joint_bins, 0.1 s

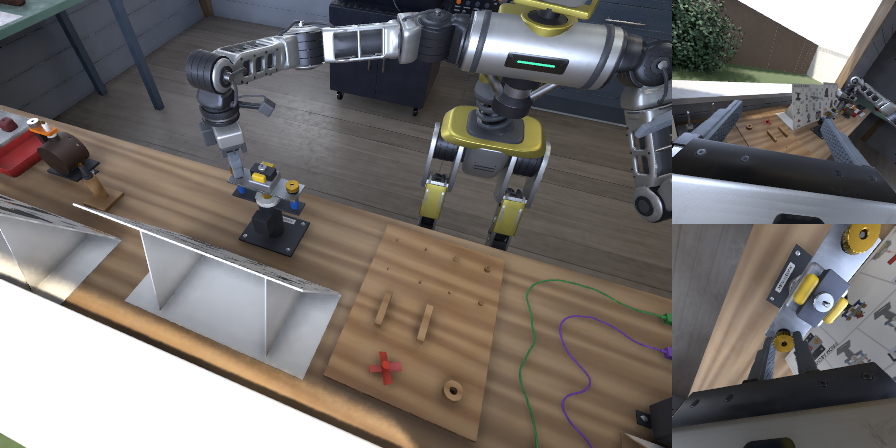R joints 84 68 -65 62 -102 106 -139, 452 -549 192, 0 0 -100, 75 66 0, 26. L joints 26 26 19 138 -101 80 0, 404 177 364, 66 -75 -7, -74 -66 10, 110. Torso joints 399. Base. Camera 952 -175 716, -61 -19 -77, -30 95 0

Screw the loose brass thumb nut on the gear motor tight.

134 129 118 128 132 126 167 47 128 128 128 128 128 128 128 255 128 128 128 128
